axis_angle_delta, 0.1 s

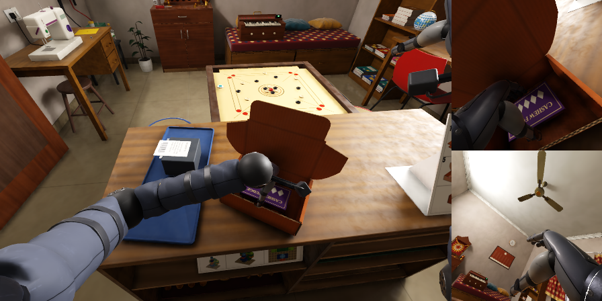R 621 -196 493, 94 24 -26, 25 6 97, 96, tips 15 -12 123, 21 104 125, 4 107 125, -13 107 122, -28 104 102. L 511 -13 51, 0 0 -100, -97 24 0, 87, tips 15 5 124, 21 -98 125, 4 -98 125, -13 -98 122, -28 -98 105. Base. Head 14 44. Camera 130 19 571, 70 17 -70, 24 -97 0

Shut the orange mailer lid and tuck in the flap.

right position: 0.0 0.0 -0.2; thumb: 0.0 0.0 0.0; index: 0.0 0.2 0.0; middle: 0.0 0.0 0.0; little: 0.0 0.0 0.0
left position: 0.0 0.0 0.1; gripper: 8.7; thumb: 0.0 0.0 0.0; index: 0.0 0.0 0.0; middle: 0.0 0.0 0.0; ring: 0.0 0.0 0.0; little: 0.0 0.0 0.0
base: 0.0 0.0 0.0
